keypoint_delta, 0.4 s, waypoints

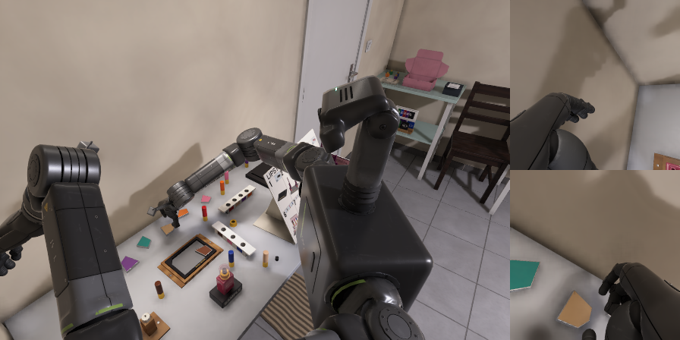R -321 840 828, 1 100 0, -69 1 72, 31, tips 16 15 107, 16 79 108, 6 44 74, -10 40 66, -21 39 60. L -362 435 340, 0 100 0, 100 0 4, 96, tips 15 12 123, 21 -106 124, 4 -106 125, -13 -107 122, -28 -104 102. Base. Camera 1732, 1 58 81, 100 -1 0

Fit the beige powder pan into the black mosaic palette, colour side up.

R493542498497501499500501501t500500500i500500500m500500499r500501500l500500500 L500500500 B500500500
